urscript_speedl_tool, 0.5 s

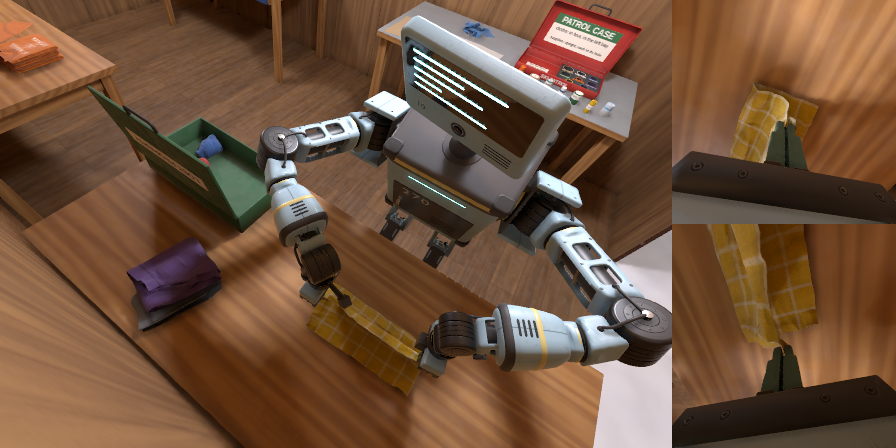R 48 820 350, 6 99 8, -54 10 -83, 2. L 316 828 192, 0 100 0, -44 0 -90, 2. Base. Camera 941, 9 81 58, 99 -11 0

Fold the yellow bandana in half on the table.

speedl(in_tool([0.002, 0.057, 0.045, 0.19, 0.02, -0.01]), a=5) # right
rq_move(255) # right
speedl(in_tool([-0.002, 0.043, 0.049, 0.09, 0.01, -0.12]), a=5) # left
rq_move(255) # left
set_base([0.000, 0.000, 0.000])
